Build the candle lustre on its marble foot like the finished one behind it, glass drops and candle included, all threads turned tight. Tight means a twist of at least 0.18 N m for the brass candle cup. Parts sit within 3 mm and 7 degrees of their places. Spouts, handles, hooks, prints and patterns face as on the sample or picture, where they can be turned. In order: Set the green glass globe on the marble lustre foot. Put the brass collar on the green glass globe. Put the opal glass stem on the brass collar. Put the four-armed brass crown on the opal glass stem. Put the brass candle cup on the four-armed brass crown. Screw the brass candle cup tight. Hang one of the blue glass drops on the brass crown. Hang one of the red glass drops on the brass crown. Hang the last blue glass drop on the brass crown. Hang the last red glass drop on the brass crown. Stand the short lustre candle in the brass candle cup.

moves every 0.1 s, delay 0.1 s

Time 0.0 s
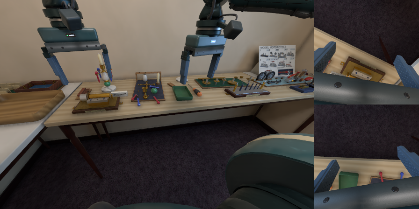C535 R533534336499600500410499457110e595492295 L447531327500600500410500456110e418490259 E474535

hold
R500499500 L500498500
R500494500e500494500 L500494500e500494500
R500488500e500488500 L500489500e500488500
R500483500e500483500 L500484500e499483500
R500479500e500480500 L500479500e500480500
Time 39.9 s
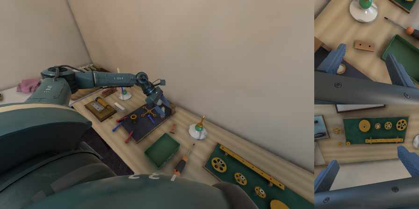C542 R610530257499600500416499554110e607489183 L510606358563574478467500406075e414546330 E532542

L479512535499474492500
L483511533500472492500
L486511532501471493500
L488514533501472494500
L489516535502474494500
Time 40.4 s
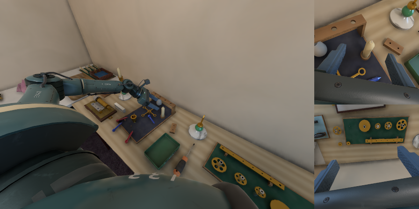C542 R610530257499600501416499554110e607489183 L499611377576564511514500401075e406548324 E532542

L490521538502478495500
L493524539501485497500
L498526537501492498500
L501526533
L503521524
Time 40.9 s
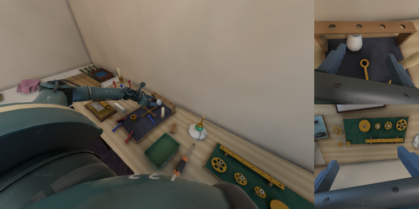C542 R610530257500600500416499554110e607489183 L495623397573557538546500411075e411557325 E532542

L503513515
L502506507
hold
hold
L504502501500499500484
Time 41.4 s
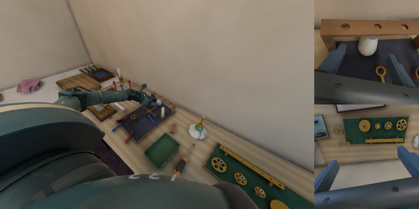C542 R610530257500600500416499554110e607489183 L496629404573557538546500411075e419564327 E532542

L508505503
L514510505500500501500
L517513507
L517512507
L513510506
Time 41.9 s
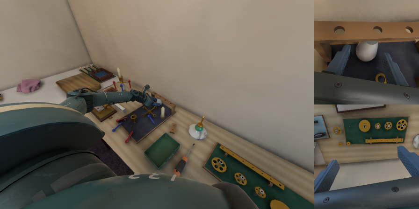C542 R610530257500600500416499554110e607489183 L502634407572557538547500412059e427569330 E532542

L509507504
L505504503
hold
hold
L500500500
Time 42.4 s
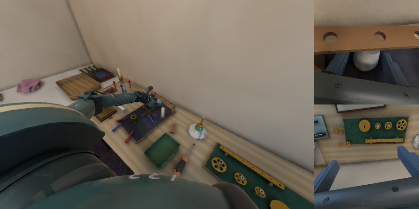C542 R610530257500600500416499554110e607489183 L505636409572557538547500412059e431571330 E532542

hold
L500500500500500500460
L500500500500500500460
L500500500500500500460
L500500500500500500460
L500500500500500500490
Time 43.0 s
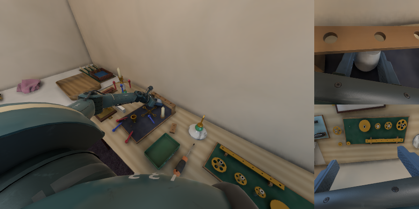C542 R610530257500600500416499554110e607489183 L505636409572557538547500412039e431571330 E532542

L500500500500500500490
L500500500500500500490
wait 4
L497499500e498495502
L494498499e495494501
L489497500e491496499
L485497499
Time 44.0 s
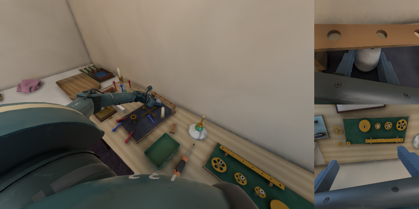C542 R610530257499600500416499554110e607489183 L504636408572557538547500412039e430569330 E532542

L481498499
L480498499
L479498499
L481498499
L483495499
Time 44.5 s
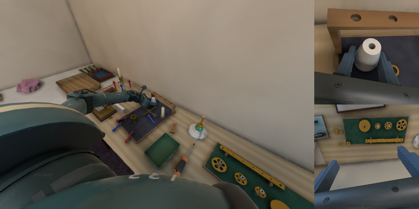C542 R610530257500600500416499554110e607489183 L493635408572557538547500412039e423568328 E532542

L488491499
L495482497500501500500
L504474493500502500500
L516467487500504500500
L526463481500506500500
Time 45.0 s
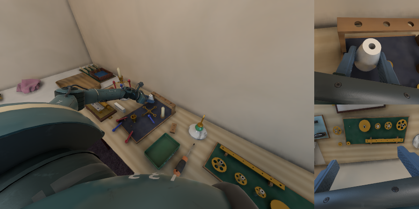C542 R610530257500600500416499554110e607489183 L491626406573558537545500411039e417562327 E532542

L534464476500507500500
L539467473499507500500
L542471471499507499500
L544473470500507499500
L545476469500507500500e515481511
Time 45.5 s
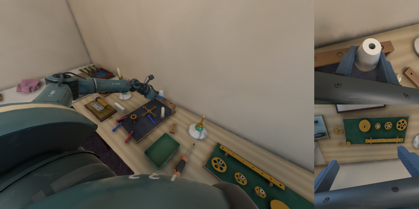C542 R610530257500600500416499554110e607489183 L510608392577557527533500406039e415551329 E532542

L545479469500507500500e519480512
L545482469500507500500
L546484468500507500500
L546486467500507499500
L545489467500507499500
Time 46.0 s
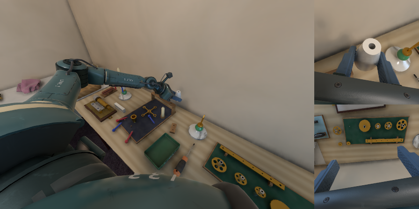C542 R610530257500600500416499554110e607489183 L535598375580558517521500402039e426541335 E532542

L541494468500506500500
L536497473500504500500e537476507
L525499480e532476504
L514500488e521481501
L506500494
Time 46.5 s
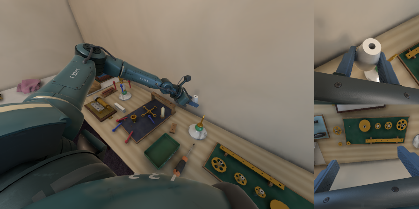C542 R610531257500600500416499554110e607489183 L553597361581558511513500401039e443531340 E532542

hold
hold
hold
L502500497
L505500493
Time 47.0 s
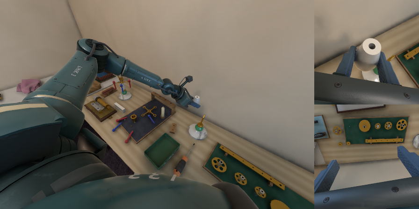C542 R610530257500600500416499554110e607489183 L554596360581557511514500401039e446527340 E532542

L508501488
L510501484
L511500483e528480493
L512500483e518492496
L511501482e516495496
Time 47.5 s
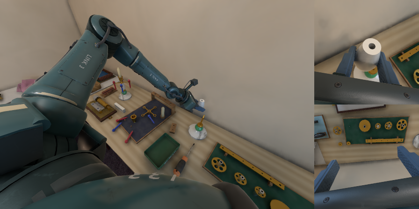C542 R610530257500600500416499554110e607489183 L560597352581558512514500401039e462514336 E532542

L511502482e516496496
L510503485e513498497
L507503489e509501499
L503505495
L501507498
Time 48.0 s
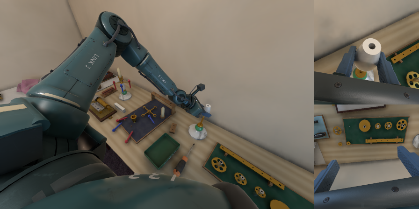C542 R610530257500600500416499554110e607489183 L564599345581558512514500401039e468513335 E532542

L500509499
L500510500e498512504
L500511500e497515505
L499513500
L500517499
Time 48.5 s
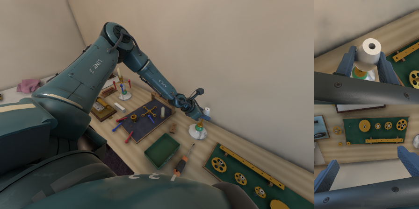C542 R610530257499600500416499554110e607489183 L565604345581557511514500401039e468518336 E532542

L500525500e498526506
L501526500e497530506
L499525500e495529505
L500520500
L500515500
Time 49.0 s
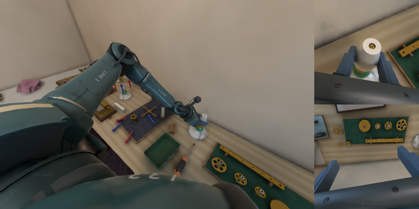C542 R610530257500600500416499554110e607489183 L564616345581558511514500401039e467530339 E532542

L500509500
L500504500
hold
hold
L500503500499500500517
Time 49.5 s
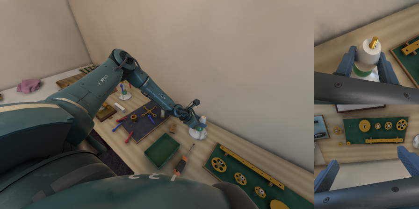C542 R610531257500600501416499554110e607489183 L565619345581557511514500401039e467535340 E532542

hold
L500500500500500500500
hold
L499499499
L496497499
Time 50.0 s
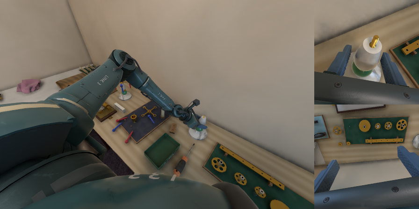C542 R610531257499600500416499554110e607489183 L564620345581557511514500401056e466535340 E532542

L491494499
L483488499500499501500e486485501
L476483499500497502500e479480501
L471479503499492504500e484466497
L468478508498486507505e489458493
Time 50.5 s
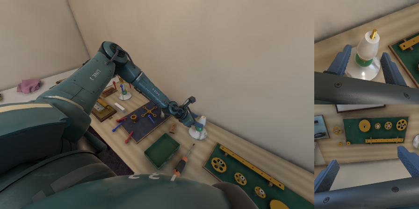C542 R610531257500600500416499554110e608489183 L554613345579560515519500402056e459526339 E532542

L467480514497483510500e487463492
L467485517496482511500e482475494
L465488519495480511500e481481494
L461490522494478512500e479484494
L457494524493477512500e480487494
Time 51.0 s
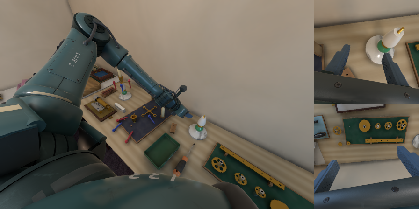C542 R610530257499600500416499554110e607489183 L535604354556575534553500415061e449511336 E532542

L455497525491476511500e480492495
L455500526490475511500e480498497
L454503527489474510500e479506499
L453508527487473509500e476518502
L452513527486472509500e475528504
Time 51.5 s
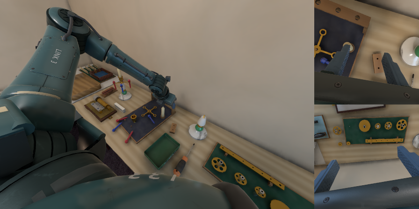C542 R610530257499600501416499554110e607489183 L513604367527589538583499444061e440511334 E532542

L454518527485472507500e479533504
L456523526485472505500e485535504
L461527523486475504500e491535504
L468530519489480503500e494535503
L476529514493487502500e498527502
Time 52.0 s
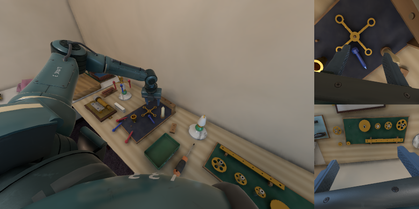C542 R610530257500600501416499554110e607489183 L490616380503598518599499490061e430528336 E532542

L485522509497494500500
L493512505500498500500
hold
L500501500500500500500
hold
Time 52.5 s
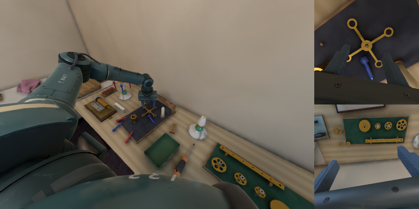C542 R610531257500600500416499554110e607489183 L484624383500599514600500499061e429536337 E532542

hold
L501503500500500500484
L501508500
L501514500
L501518501
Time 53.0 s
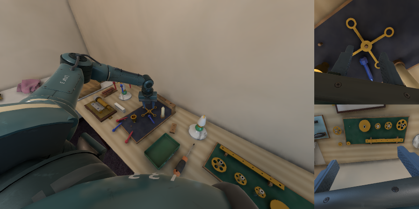C542 R610531257500600500416499554110e607489183 L485627383501599514600500499045e430538337 E532542

L501520501
L500519501
L500515500501499500500
L500512500
L501508501500500500500
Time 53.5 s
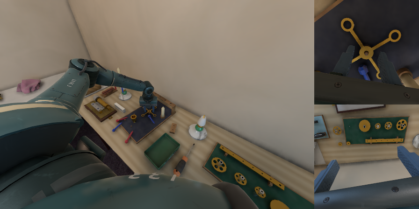C542 R610531257500600500416499554110e607489183 L485636384500599514600500500045e433542338 E532542

L500504501
L500501500
hold
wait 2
L500500500500500500460
L500500500500500500460
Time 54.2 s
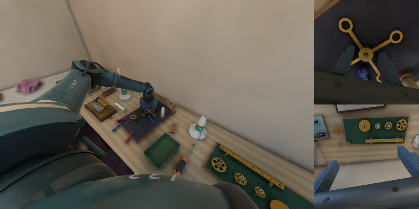C542 R610531257500600500416499554110e607489183 L485637384500599514600500499045e434543338 E532542

L500500500500500500460
L500500500500500500467
hold
L500500500
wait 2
L500498500
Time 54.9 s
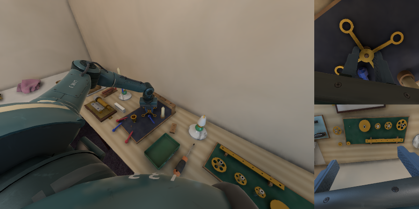C542 R610531257500600500416499554110e607489183 L485637384500599514600500499027e434543338 E532542

L500494500
L501486499
L503479498
Re500500501 L509469496e497483499
L514461493e498478499
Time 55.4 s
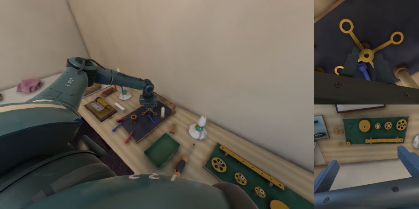C542 R610531257500600500416499554110e607489183 L486630383500599514600500499027e432540338 E532542

L520456488500499500500
L525457484
L531459481500499500500
L535463479500498500500
L539467477e524483503
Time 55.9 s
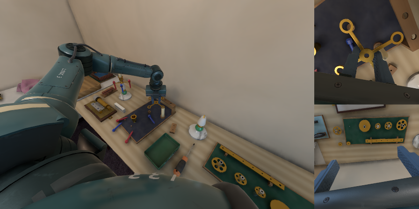C542 R610530257500600500416499554110e607489183 L499608375500599515600500501027e433530338 E532542

L541472475499498500500e530483503
L543476474e533485502
L544480473500499500500e535488501
L546485472500498500500e539492500
L546490472e541494498
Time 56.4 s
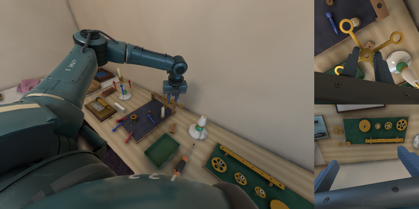C542 R610530257500600500416499554110e607489183 L522594361499599514600500504027e449522339 E532542

L547495471500499500500e543497496
L547499472500499500500e544498493
L546506471
L544511473500499499500
L539515476500499499500
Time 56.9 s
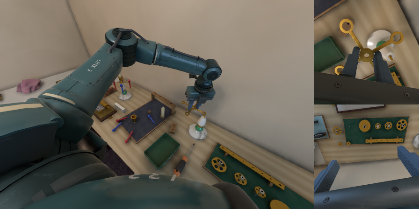C542 R610530257500600500416499554110e607489183 L547594346498599514600501506027e472520336 E532542

L532516481
L522514487
L512509492e515503494
L505505496
hold
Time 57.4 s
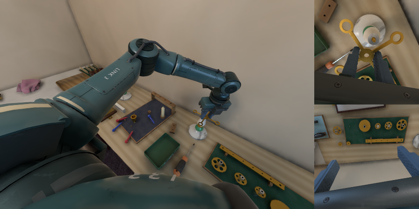C542 R610530257500600500416499554110e607489183 L560601338499599514600500507027e488526331 E532542

hold
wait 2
L501499504
L501500508
L502501512
L503502514499500500500
